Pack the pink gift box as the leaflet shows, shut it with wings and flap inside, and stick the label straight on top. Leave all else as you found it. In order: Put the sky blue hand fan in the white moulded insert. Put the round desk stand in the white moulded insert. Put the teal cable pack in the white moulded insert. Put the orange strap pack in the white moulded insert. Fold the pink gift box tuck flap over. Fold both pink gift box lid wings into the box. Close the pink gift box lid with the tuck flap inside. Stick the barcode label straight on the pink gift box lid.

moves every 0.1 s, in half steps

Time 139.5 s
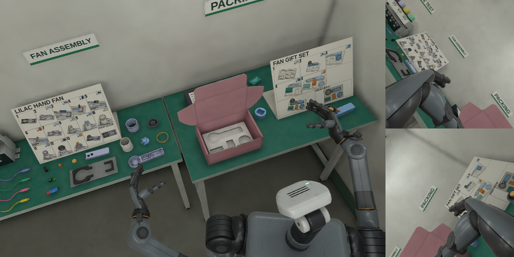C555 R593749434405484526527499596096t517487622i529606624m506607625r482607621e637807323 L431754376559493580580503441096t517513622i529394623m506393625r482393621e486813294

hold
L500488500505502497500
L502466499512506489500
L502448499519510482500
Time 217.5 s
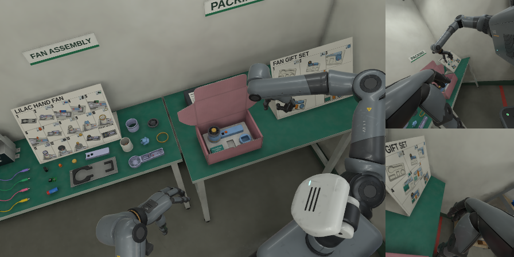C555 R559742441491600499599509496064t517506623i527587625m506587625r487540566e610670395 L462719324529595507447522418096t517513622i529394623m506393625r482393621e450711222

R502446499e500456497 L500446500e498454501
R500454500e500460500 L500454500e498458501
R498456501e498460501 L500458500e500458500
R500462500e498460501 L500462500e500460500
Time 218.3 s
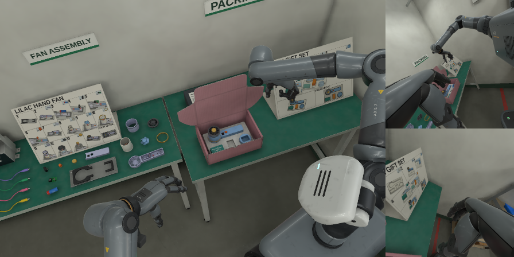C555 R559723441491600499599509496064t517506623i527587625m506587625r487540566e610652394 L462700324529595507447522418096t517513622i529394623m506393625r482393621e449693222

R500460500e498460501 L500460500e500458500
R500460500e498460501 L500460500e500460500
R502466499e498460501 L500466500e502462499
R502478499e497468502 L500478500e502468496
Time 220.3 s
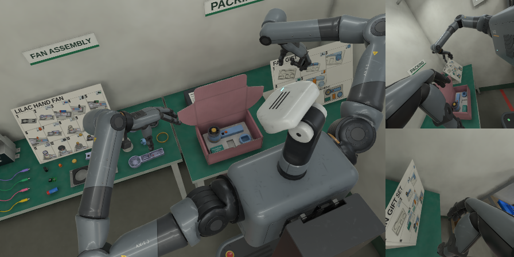C555 R575715473491600501596509474064t517506623i527587625m506587625r487540566e615641415 L456692379530595500431522431096t517513622i529394623m506393625r482393621e422682281

B512501516
B525502532
R492500503 L494502502 B539503549
R487508516497498500500 B549504561
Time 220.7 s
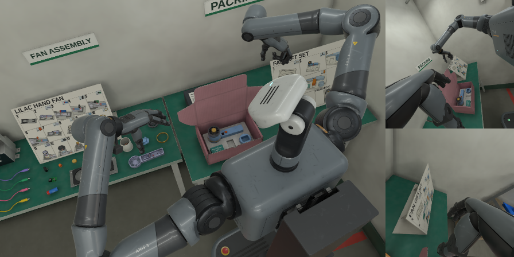C555 R553714484490600501598510485064t516506623i527587625m506587625r487540566e602641430 L445691378529595504438522424096t517513622i529394623m506393625r482393621e421682279

B554504564
L492502503 B553504562
L500498490 B546504555
B534503541
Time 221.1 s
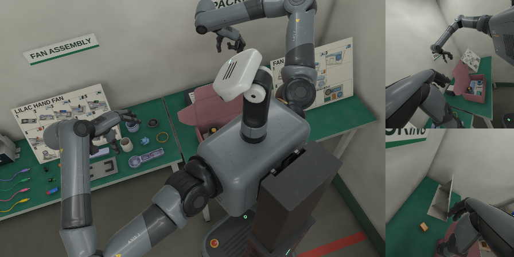C555 R511715504491600498600509504064t516506623i527587625m506587625r487540566e569641459 L424692379529595509454522414096t517513622i529394623m506393625r482393621e421682276

R509494491 B520502520
L510496498
R514498500
hold
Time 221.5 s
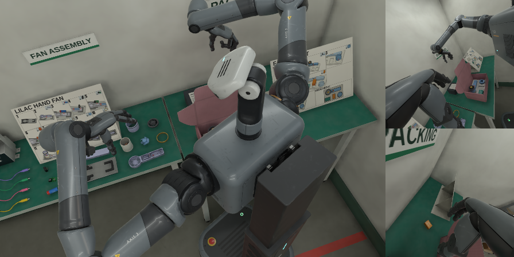C555 R508714506491600498599509505064t516506623i527587625m506587625r487540566e563641464 L423692380529595509455522414096t517513622i529394623m506393625r482393621e420682277

L502498499
hold
hold
hold
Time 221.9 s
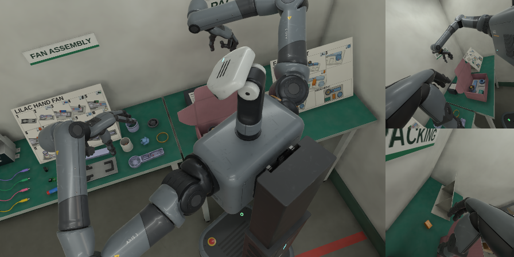C555 R507714505491600498599509505064t516506623i527587625m506587625r487540566e563641464 L422692380529595509455522414096t517513622i529394623m506393625r482393621e420682277

R504500499
hold
hold
R522514504496508498500t500507500i499495500m500495500 B500500500
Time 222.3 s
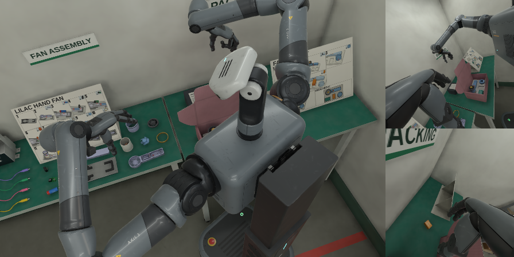C555 R508714505491600498599509505064t516506623i527586625m506587625r487540566e563641464 L422692379528595510455522414096t517513622i529394623m506393625r482393621e420682277

R551530506489516495500
R573542510485520493500i499495500m500495500
R584548512484524494500t500504500i500495500m500495500
R586554511484524494500i500499500m500499500
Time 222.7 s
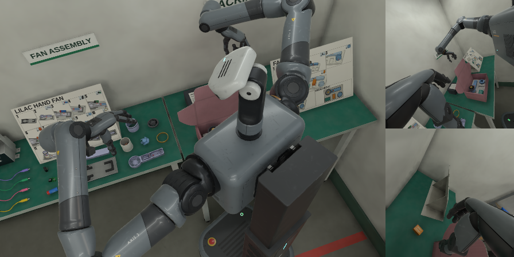C555 R524724507494599488599505488050t517514623i527579625m506580625r487540566e568645465 L422692380529595509455522413096t517513622i529394623m506393625r482393621e420682277

R576560507484522494500t501508500i500496500m500496499r500500498
R561574506488518496500t500500501i500499500m500499500r500500501
R542586504492514499500t500506500i500495500m500495500r500500499e492528513
R526594502496508498500t500498500i500501500m500499500r500500501
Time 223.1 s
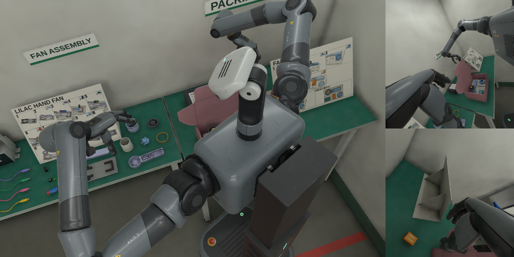C555 R536741508494598480597501475042t517518624i526576625m506577624r487540566e570652467 L422692380529595510455522414096t517513622i529394623m506393625r482393621e420682277

R511598502499502498500i500501500
R503598500
R499598498m500501500
R499598498e463546516
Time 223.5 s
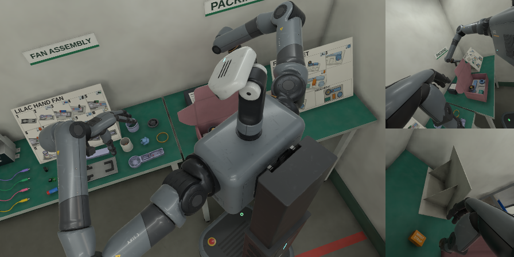C555 R537763508495598480597500475046t517516623i526578625m506578624r487540566e564661471 L422692380528595510455522414096t517513622i529394623m506393625r482393621e420682277

R502598499e462550515
R502596499e468554510
R500590500e470556506
R499570498e476548504
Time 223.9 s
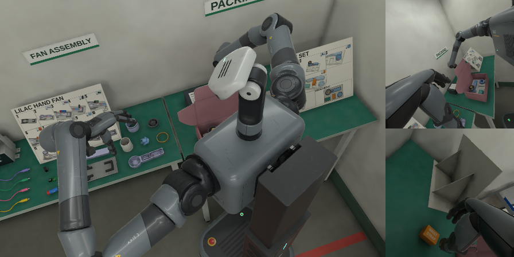C555 R537784508495598480597500475046t517516623i526578625m506578624r487540567e556673474 L422692380529595510455522414096t517513622i529394623m506393625r482393621e420682277

R500550497e482534503
R500524500
hold
R500500500
hold
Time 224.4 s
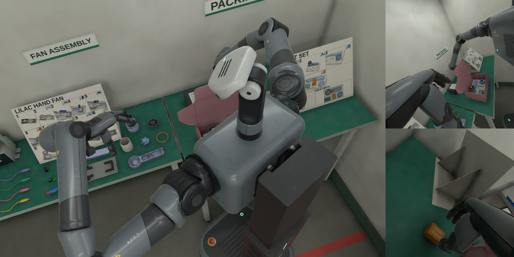C555 R537788508495598480597500475046t517516623i526578625m506578624r487540567e553678474 L422692380529595509455522414096t517513622i529394623m506393625r482393621e420682277

hold
R497516502500498500500
R495534503
R494542502
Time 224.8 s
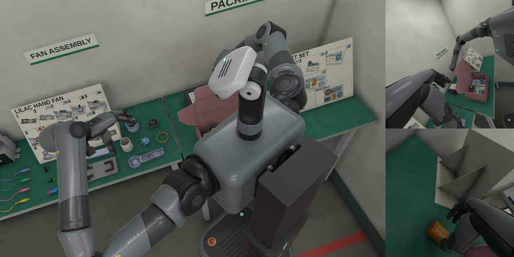C555 R536793509495598480597500476046t517516623i526578625m506578624r487540567e551681474 L422692379529595510455522414096t517513622i529394623m506393625r482393621e420682277

R497540502
R500534500
R502526499
R499514498
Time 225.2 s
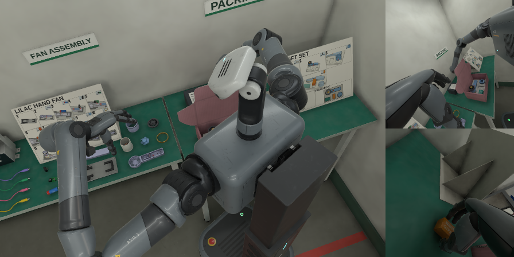C555 R536800509495598480597500476046t517516623i526578625m506578624r487540567e549688473 L422692380529595509455522414096t517513622i529394623m506393625r482393621e420682277

R500504500
R500500500
Rt500503500i500497500m500498500
Rt500505500i500495500m500496500
Rm500496500
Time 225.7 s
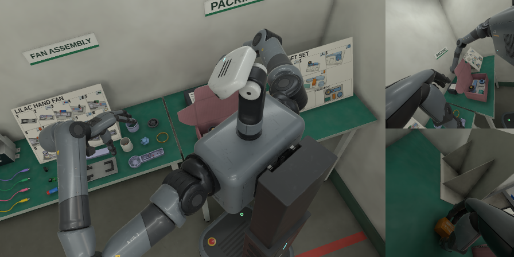C555 R536800509495598480597500476040t517519624i526574625m506575624r487540567e549688473 L422692380529595509455522414096t517513622i529394623m506393625r482393621e420682277

Rt500504500i500495500m500496500
Rt500504500i500495500m500496500
Ri500495500m500496500
Rt500504500i500495500m500496500
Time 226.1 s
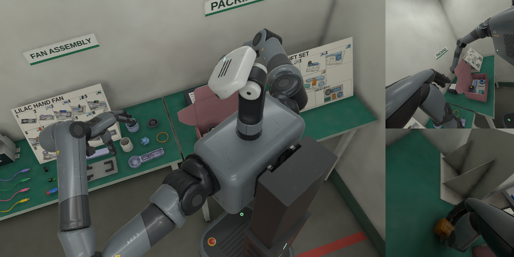C555 R536800509495598480597500476030t517523624i525569625m506570624r487540567e549688473 L422692380529595509455522414096t517513622i529394623m506393625r482393621e420682277

Rt500504500i500495500m500496500
Rt500501500i500498500m500496500
Rm500501500
R500500500498498501500t500508498i500496499m500498499r500500499
Rt501516496i499493498m500495498r500500497
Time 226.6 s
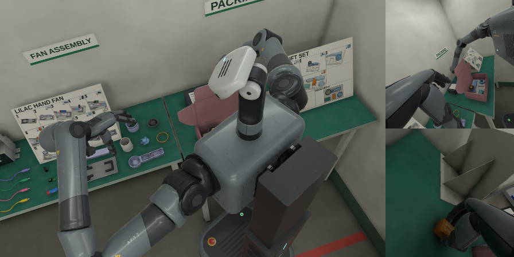C555 R536800509495598480597500476028t517524624i525567625m506569624r487540566e549688473 L422692380529595509455522414096t517513622i529394623m506393625r482393621e420682277

R500500500500500500500t502519495i499491497m500492497
Rr500500497
Ri499490498m500491498r500500497
Ri499490498m500492498r500500497
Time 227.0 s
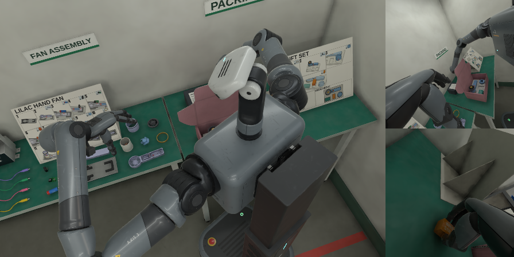C555 R536800509495598480597500476025t517526623i525566624m506568624r487540562e549688473 L422692380529595509455522414096t517513622i529394623m506393625r482393621e420682277

Rr500500497
hold
Rr500501497
hold
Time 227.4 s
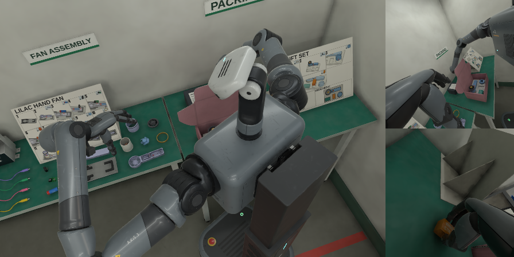C555 R536800509495598480597500476025t517526623i525566625m506567624r487541558e549688473 L422692380529595509455522414096t517513622i529394623m506393625r482393621e420682277

R498500501
Rr500501499
hold
hold
R500466500
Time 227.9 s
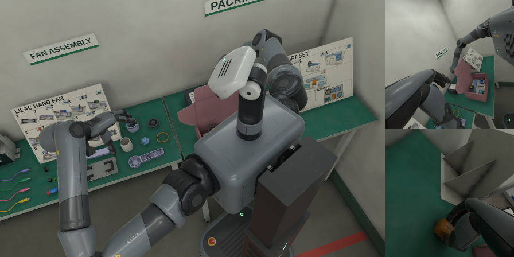C555 R536800509495598480597500476025t517526623i525566625m506567624r487542557e548688473 L422692380529595509455522414096t517513622i529394623m506393625r482393621e420682277

R500430500
R501406502e530422504 Le498500501
R502396499e533420499
R502390499e535424495
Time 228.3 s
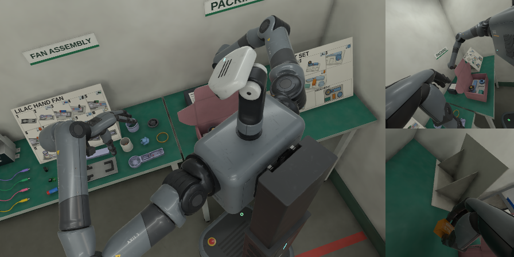C555 R535781509495598480597501477025t517526623i525566625m506567624r487542557e555673474 L422692380529595509455522414096t517513622i529394623m506393625r482393621e420682277

R500392500
R501392502
R501394502
R500392500
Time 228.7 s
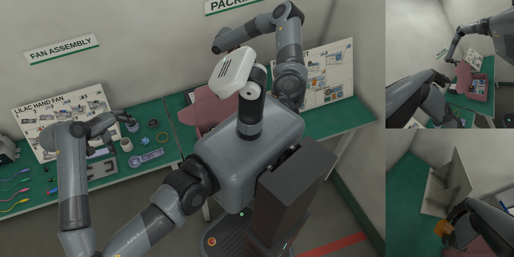C555 R536758509494598480597501477025t517526623i525566625m506567624r487542557e564659471 L422692380529595509455522414096t517513622i529394623m506393625r482393621e420682277

R500392500
R500392500e525456480
R498398501
R498416501
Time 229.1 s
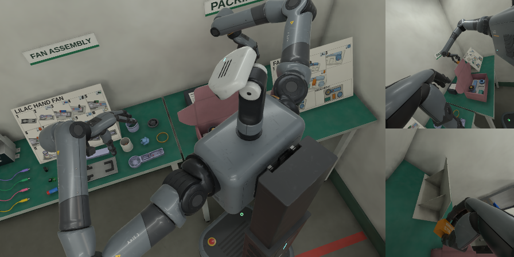C555 R536735509494598480597501477025t517526623i525566625m506567624r487542557e571650467 L422692380529595509455522414096t517513622i529394623m506393625r482393621e420682277

R500440500
R500470500
hold
hold
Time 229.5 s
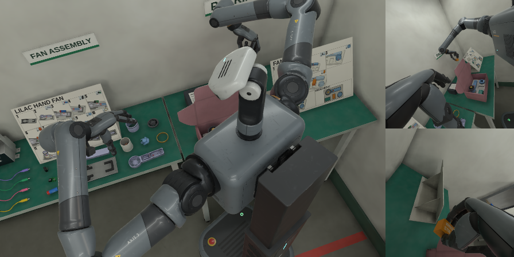C555 R536727509495598480597500477025t517526623i525566625m506567624r487542557e573648465 L422692380529595509455522414096t517513622i529394623m506393625r482393621e420682277

hold
hold
B497500497
B487500487
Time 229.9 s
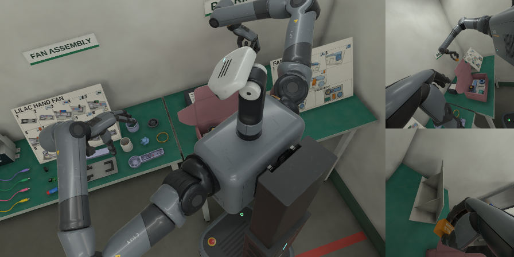C555 R536727509495598479597500476025t517526623i525566625m506567624r487542557e573648465 L422692380529595509455522414096t517513622i529394623m506393625r482393621e420682277

B474501472
R511496495 L508496494 B461502458
L514494492 B451502448
R511496492 B444503442
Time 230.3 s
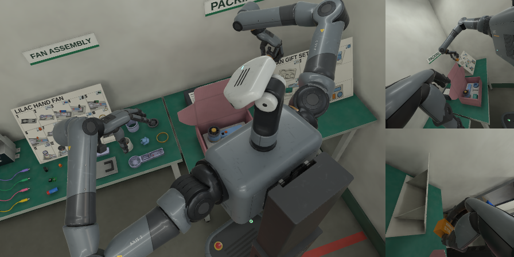C555 R564727494493598480594500465025t517526623i525566625m506567624r487542557e596648446 L436692380530595506445522419096t517513622i529394623m506393625r482393621e421682277

B439503437
R499498498502502499500 B438504436
B441503439
R499498498500500500500 L497500500 B447503445
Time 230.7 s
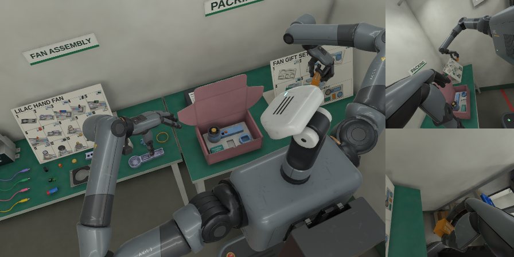C555 R607727461489598483585500447025t517526623i525566625m506567624r487542557e628648409 L459692374530595500430522432096t517513622i529394623m506393625r482393621e424682277

R496500501 B456502455
B467501467
L493504507 B480501481
R491502509
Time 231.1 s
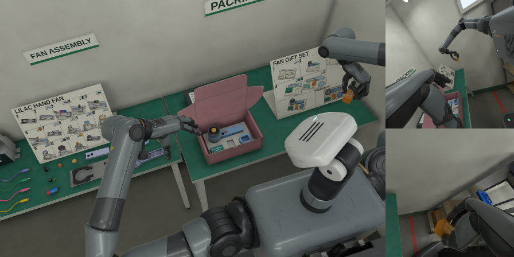C555 R628726439487598484579501438025t517526623i525566625m506567624r487542557e643648385 L471691368530595497423522440096t517513622i529394623m506393625r482393621e426682276

Rt503517496i499490497m500492497r500501499 L493504507
hold
hold
hold
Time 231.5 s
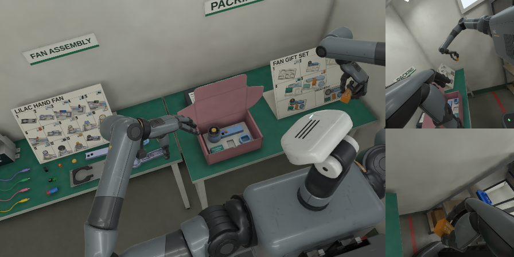C555 R626727441487598483579500439025t517525623i525566625m506567624r486543556e642648386 L470692369530595497424522439096t517513622i529394623m506393625r482393621e426682276

hold
hold
hold
hold
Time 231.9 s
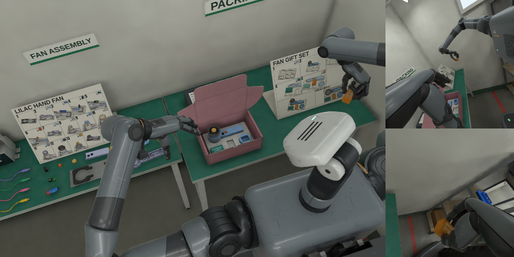C555 R627727440487598484579500438025t517525623i525566625m506567624r486543556e643648385 L470692369530595497423522440096t517513622i529394623m506393625r482393621e426682276

hold
R489504498500488500500
R479508498500476500500
R470510499500470500500
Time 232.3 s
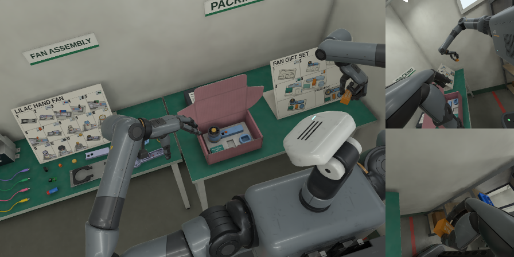C555 R625728440488598483584500445025t517525623i525566625m506567624r486543556e642648386 L471692369530595497423522440096t517513622i529394623m506393625r482393621e426682276

R463512499500466500500
R461514500500464500500
R463514499500462500500
R464512498500462500500
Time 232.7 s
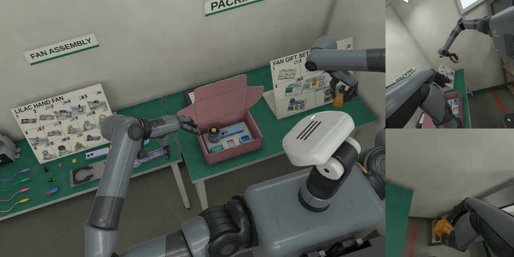C555 R617731440494598480595500470025t517525623i525566625m506567624r486543556e640648387 L470692369530595497423522440096t517513622i529394623m506393625r482393621e426682276

R463512499501464502500
R463514499500464503500
R463514499498464501500e486494508
R463512499500464500500e485492506
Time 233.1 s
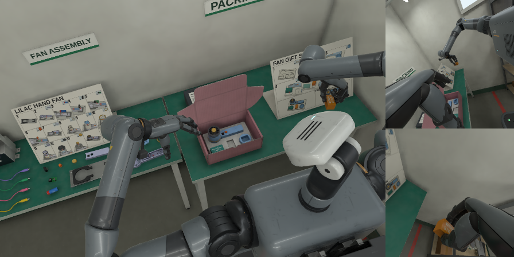C555 R609734439499598478600500498025t517525623i525566625m506567624r486543556e637647389 L470692369530595497423522440096t517513622i529394623m506393625r482393621e426682276

R463512499500464500500
R464514498500464500500
R464514498501462502500
R464512498501462502500
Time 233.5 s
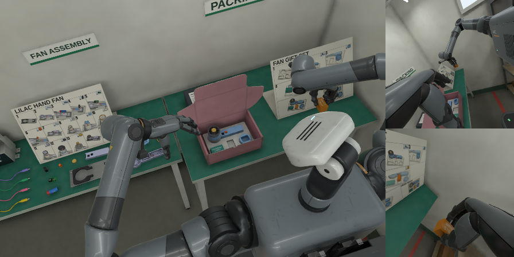C555 R601736439505598480597500526025t517525623i525566625m506567624r486543556e635647390 L470692369530595497423522440096t517513622i529394623m506393625r482393621e426682276

R464512498500464500500
R463514499500464500500
R462514498500464500500
R463514497501464502500e491496504
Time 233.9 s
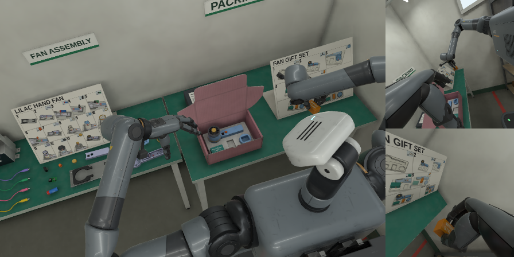C555 R593739439511598482586499551025t517525623i525566625m506567624r486543556e633648392 L470692369530595497423522440096t517513622i529394623m506393625r482393621e426682276

R464514498500464503500
R464512498498462501500
R464514498500462500500
R464514498501464502500
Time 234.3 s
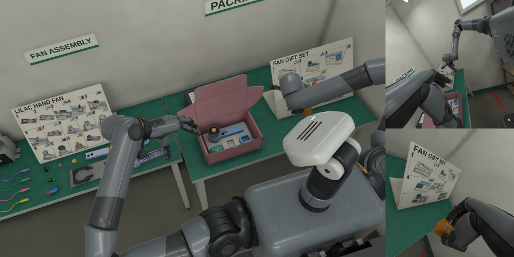C555 R585742439516598485568500573025t517525623i525566625m506567624r486543556e631648393 L470692369530595497423522440096t517513622i529394623m506393625r482393621e426682276

R464514498501464502500
R463512497500464500500t501518496m500493498
R463514497500464500500e492500506
R464514498500464503500e495500503
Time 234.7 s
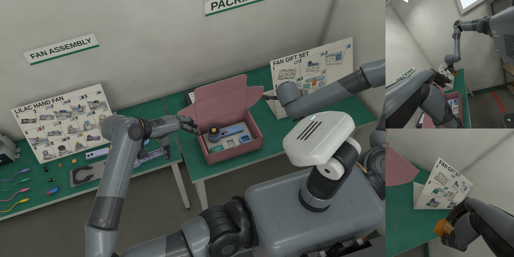C555 R577745438519598491545500589025t517525624i525566625m506567624r486543556e629649395 L470692369530595497423522440096t517513622i529394623m506393625r482393621e426682276

R464514498500462503500
R466514497500462500500e506520505
R466514497500464500500e509524506
R464512498500464503500
